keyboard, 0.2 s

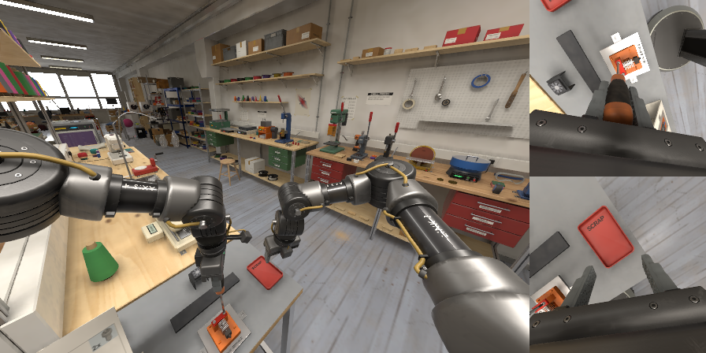R 46 524 473, -11 95 29, 93 0 37, 69. L -130 464 333, -1 100 0, 12 0 -99, 29. Base. Camera 672, 0 40 91, 100 0 0

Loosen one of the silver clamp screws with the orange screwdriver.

L> s2 q23 x29
